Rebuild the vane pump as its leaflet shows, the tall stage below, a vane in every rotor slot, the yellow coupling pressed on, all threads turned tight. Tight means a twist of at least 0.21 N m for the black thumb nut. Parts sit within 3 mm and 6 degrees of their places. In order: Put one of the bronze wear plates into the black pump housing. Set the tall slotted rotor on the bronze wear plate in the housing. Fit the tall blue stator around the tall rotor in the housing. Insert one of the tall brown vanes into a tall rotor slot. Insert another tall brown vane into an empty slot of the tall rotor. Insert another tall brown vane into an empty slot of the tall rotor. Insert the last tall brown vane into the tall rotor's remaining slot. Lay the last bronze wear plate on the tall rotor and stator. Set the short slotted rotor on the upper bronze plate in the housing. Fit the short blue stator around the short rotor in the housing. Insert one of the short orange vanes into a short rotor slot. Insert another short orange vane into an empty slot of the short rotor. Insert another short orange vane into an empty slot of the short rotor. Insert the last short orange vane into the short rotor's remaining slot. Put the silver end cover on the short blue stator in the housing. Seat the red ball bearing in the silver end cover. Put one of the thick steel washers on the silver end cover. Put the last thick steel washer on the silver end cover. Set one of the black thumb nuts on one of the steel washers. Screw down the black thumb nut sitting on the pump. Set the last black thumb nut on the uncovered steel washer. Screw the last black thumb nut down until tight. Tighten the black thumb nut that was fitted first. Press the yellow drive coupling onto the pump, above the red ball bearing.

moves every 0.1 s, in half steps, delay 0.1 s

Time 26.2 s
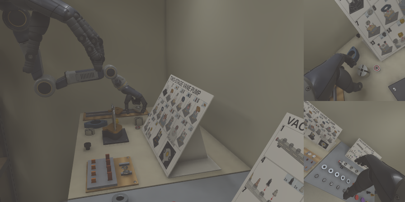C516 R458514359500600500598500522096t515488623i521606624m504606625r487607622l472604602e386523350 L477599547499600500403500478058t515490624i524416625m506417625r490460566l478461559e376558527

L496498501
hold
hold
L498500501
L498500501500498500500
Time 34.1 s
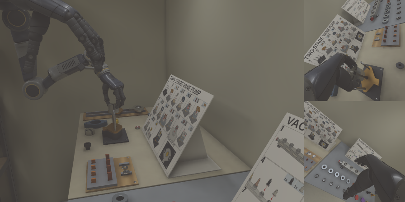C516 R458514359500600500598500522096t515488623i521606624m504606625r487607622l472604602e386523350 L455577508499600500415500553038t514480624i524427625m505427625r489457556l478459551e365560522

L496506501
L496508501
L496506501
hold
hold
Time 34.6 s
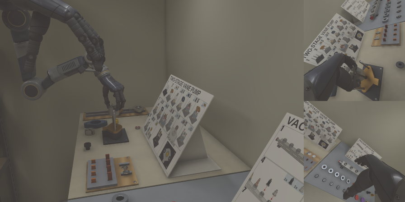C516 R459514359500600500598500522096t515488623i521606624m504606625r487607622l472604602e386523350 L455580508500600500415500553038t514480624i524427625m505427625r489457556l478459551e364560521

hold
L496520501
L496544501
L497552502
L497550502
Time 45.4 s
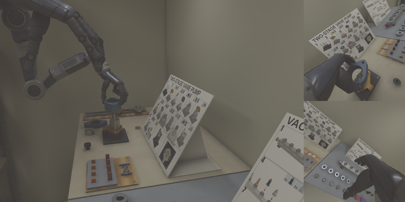C516 R458514359500600500598500522096t515488623i521606624m504606625r487607622l472604602e386523350 L454574509491597476403498526064t515493625i524413625m506414625r490457556l478458551e366560521

hold
L497516502
L497540502
L497548502
L498542501
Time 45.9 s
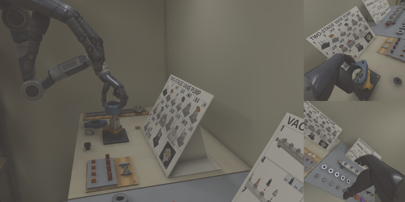C516 R458514359500600500598500522096t515488623i521606624m504606625r487607622l472604602e386523350 L454579509491597476403498526064t514493625i524413625m506414625r490457556l478458551e364560520

L497530502
L497520502
L498524501
L498532501
L497530502
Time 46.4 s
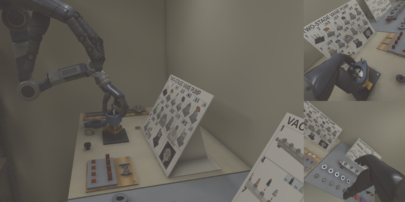C516 R458514359500600500598500522096t515488623i521606624m504606625r487607622l472604602e386523350 L454589509491597476403498526064t514493625i524413625m506414625r490457556l478458551e360560519

L497520502
L498508501
L498502501t503467495i498517499m500516497
Lt501489500i499506500m500506500
Lt500501500i500499500m500499500
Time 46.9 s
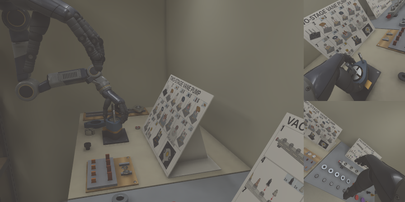C516 R458514359500600500598500522096t515488623i521606624m504606625r487607622l472604602e386523350 L454595509492597476404498526065t515493625i524413625m506414625r490457556l478458551e359560518

Lt500502500i500498500m500498500
Lt500502500i500496500m500496500
Lt500503500i500496500m500496500
Lt501510499i500491500m500491500r500502504l501502503
Lt501506500i500494500m501495500r500501504l500501503
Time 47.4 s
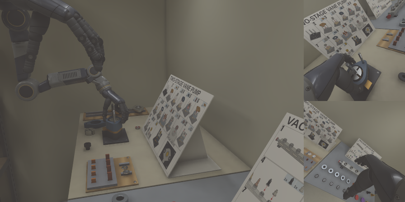C516 R458514359500600500598500522096t515488623i521606624m504606625r487607622l472604602e386523350 L454595509492597476404498526073t514498625i524409625m506410626r490457556l478458551e359560518

Lt500502500i500499500m501498500r500502507l500501504
Lt500497500r500500504
Lr500500503l501502504
Lr500500502
Lr500500502l501501503
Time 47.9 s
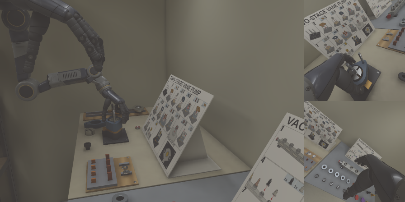C516 R458514359500600500598500522096t515488623i521606624m504606625r487607622l472604602e386523350 L454595509492597476404498526081t515501624i524405626m507405626r490459563l478460556e359560518

Lr500500502
Ri499500500m500493500r500499500
Ri497500500m500467494r500480501l501492504 Lr500501501l500500501
Ri495500500m501445473r501448487l503463506
Ri495500500m502450457r502438457l507439486
Rm502473461r502459447l506447460
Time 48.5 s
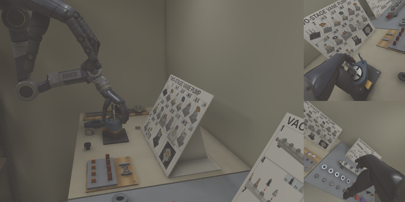C516 R458514359500600500598500522085t515488623i518605624m504571617r488581621l473591608e386523350 L454595509492597476404498526080t515501624i524405626m507405626r490460566l478461560e359560518

Rr502487461l504474456
Rm500498493r501499488l500497474
Rm500499495r500500498l500500492
Rr500500498l501500498
Rr500500496l501500496
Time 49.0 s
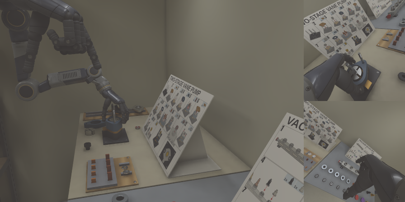C516 R458514359500600500598500522072t515488623i515605624m506544577r490540570l478539564e386523350 L454595509492597476404498526080t515501624i524405626m507405626r490460566l478461560e359560518

Rr500500498l501500498
Rr500500499l500500498
R498498504l500500499
R506500508500500497500
R515504516501498494500e517512509
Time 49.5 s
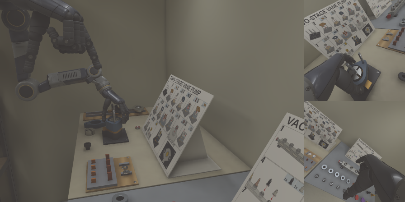C516 R459514360500600500598500522072t515488623i515605624m506543575r490540566l479539560e386523350 L454595509492597476404498526080t515501624i524405626m507405626r490460566l478461560e359560518

R524506525501498494500e531522517
R533508533502498493500e540526522
R540512540503496490500e543532530
R545514549503496490500e549538538
R547518558504498489500e552542548
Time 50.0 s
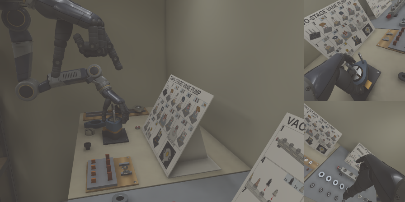C516 R469517368507600502597493525072t515488623i515605624m506543575r490540566l479539560e395529355 L454595509492597476404498526080t515501624i524405626m507405626r490460566l478461560e359560518

R547522568507498490500e549548561
R544526574507498490500e545548569
R541532580507498492500e538548576
R534538585506500495500e530548583
R527544585506502498500e518546587
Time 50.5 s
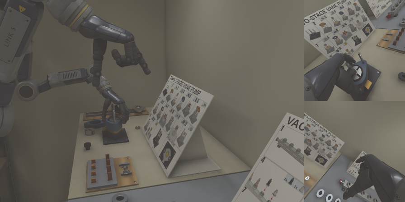C516 R482525388515599509595484526072t515488623i515605624m506543575r490540566l479539560e408542373 L454595509492597476404498526080t515501624i524405626m507405626r490460566l478461560e359560518

R517548585506502501500e507542588
R506552584504502502500e493540586
R495554579502502503500e480536583
R486556574499502506500e471530575
R479556564496502508500e464524565
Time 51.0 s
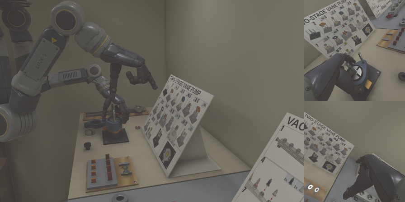C516 R485540411513598513596485523072t515488623i515605624m506543575r490540566l479539560e408553396 L454595509492597476404498526080t515501624i524405626m507405626r490460566l478461560e359560518

R472556556494502509500e458520554
R468554547494502509500e456518544
R465548537492500509500e458514534
R466542528490500507500e461510525
R471536522490500507500e465506520
